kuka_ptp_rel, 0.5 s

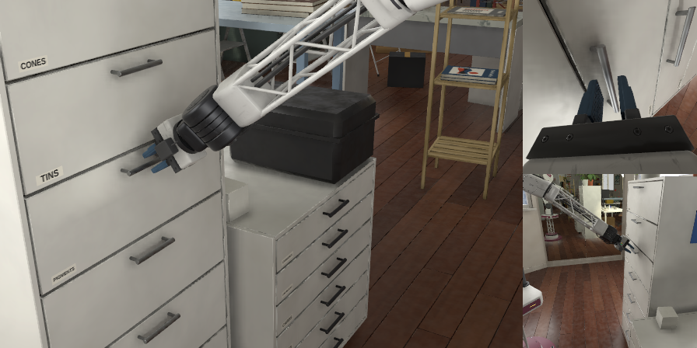R joints -47 -16 62 81 72 -3 20, 609 629 309, 58 56 -59, -42 -41 -81, 24. Camera -661 698 791, 90 -20 -38, -22 -97 -1

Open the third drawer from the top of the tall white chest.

PTP_REL {A1 -0.25, A2 1.19, A3 1.03, A4 -2.14, A5 -0.20, A6 -0.21, A7 0.35}
